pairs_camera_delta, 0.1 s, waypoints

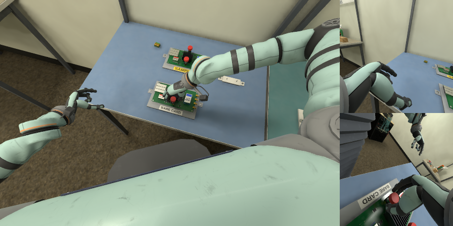R 18 -59 621, -1 39 92, -100 1 -1, 31, tips 12 17 104, 20 61 105, 5 61 105. L -275 -55 538, 64 -11 76, 53 79 -33, 42, tips 13 -2 104, 13 -77 105, 5 -36 62. Base. Head -14 63. Camera 610, 2 -39 -92

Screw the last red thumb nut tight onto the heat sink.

R: position x=+0 y=-4 z=+2 rotation rx=+0.8 ry=-8.1 rz=-19.4 grip=+1 thumb thumb_x=+0 thumb_y=+1 thumb_z=+0 index index_x=+1 index_y=+0 index_z=+0 middle middle_x=+0 middle_y=+1 middle_z=+0 | L: position x=-1 y=+1 z=+0 grip=-1 thumb thumb_x=+0 thumb_y=+1 thumb_z=+0 index index_x=+0 index_y=+0 index_z=+0 middle middle_x=+0 middle_y=+0 middle_z=+0 | base forward=+0 left=+0 turn_left=+0.0 | head pan=+0.2 tilt=-0.3
